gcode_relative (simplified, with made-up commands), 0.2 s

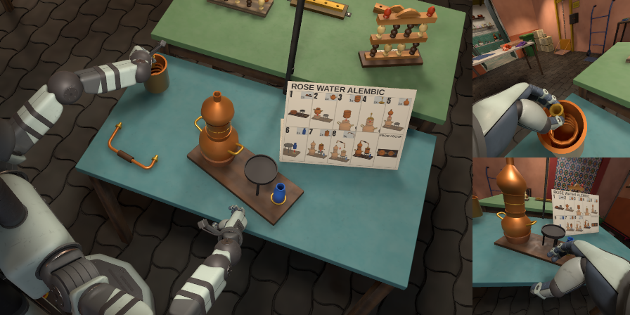R 495 -263 158, -1 64 -77, 100 1 0, 56, tips 13 5 105, 20 73 106, 5 74 105, -8 34 55. L 696 356 189, 57 8 -82, 14 -99 0, 16, tips 11 -25 104, 21 -52 106, 6 -53 105, -8 -36 47. Base. Camera 120 -707 1427, 36 38 -85, 74 -67 1

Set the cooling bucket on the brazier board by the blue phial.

T1 G91 G1 X0.0 Y0.0 Z0.0 A0.0 B0.0 C0.0 S56.2
T2 G91 G1 X-3.6 Y0.2 Z15.5 A0.0 B0.3 C-5.4 S0.5
